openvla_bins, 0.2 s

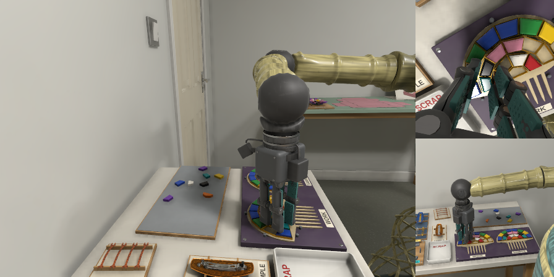R 139 152 498, 4 96 29, 80 -21 57, 23. Camera 338, -4 -96 -29

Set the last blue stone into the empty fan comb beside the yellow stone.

123 119 129 128 133 130 53
